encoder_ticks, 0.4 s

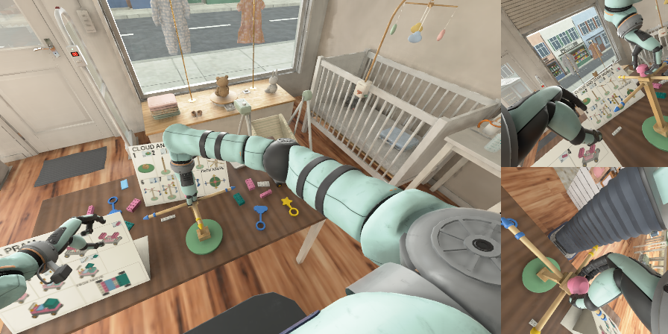R joints 69 15 -63 52 119 -106 -100, 509 -15 321, 38 15 -91, -92 10 -37, 28, tips 13 17 104, 20 57 105, 6 57 105. L joints 15 63 -33 118 46 -38 57, 449 221 361, 23 -37 -90, -92 21 -32, 28, tips 12 -11 105, 13 -67 105, 5 -37 62. Torso joints 445. Base. Head -25 46. Camera 68 -31 858, 63 -29 -72, -42 -91 0
2837,2218,1336,2634,3403,846,906,28,13,17,104,20,57,105,6,57,105,2224,2763,1669,3389,2575,1616,2702,28,12,-11,105,13,-67,105,5,-37,62,445,0,0,2048,1767,2571

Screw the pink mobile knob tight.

2817,2282,1297,2774,3261,1089,1449,12,14,28,102,20,52,104,6,53,104,2222,2763,1669,3388,2573,1618,2700,28,12,-11,105,13,-67,105,5,-37,62,446,0,0,2048,1767,2571
